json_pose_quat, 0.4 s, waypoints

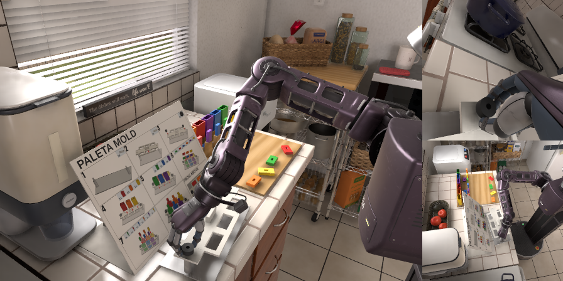R 472 60 79, 0 0 -100, 70 71 0, 21, tips 12 25 105, 20 62 106, 6 56 105, -8 34 55, -18 33 50. Base. Camera 292 556 643, 23 -85 -48, -96 -28 3
{"arm": {"position": [0.472, 0.060, 0.079], "rotation": [0.000, 0.380, 0.925, 0.001], "gripper": 0.021, "thumb": [0.012, 0.025, 0.105], "index": [0.020, 0.062, 0.106], "middle": [0.006, 0.056, 0.105], "ring": [-0.008, 0.034, 0.055], "little": [-0.018, 0.033, 0.050]}, "base": [0.000, 0.000, 0.000]}

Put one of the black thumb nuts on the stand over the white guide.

{"arm": {"position": [0.471, 0.060, 0.079], "rotation": [0.000, 0.701, 0.713, 0.000], "gripper": 0.000, "thumb": [0.014, 0.045, 0.097], "index": [0.019, 0.049, 0.102], "middle": [0.004, 0.047, 0.101], "ring": [-0.008, 0.034, 0.052], "little": [-0.017, 0.033, 0.047]}}
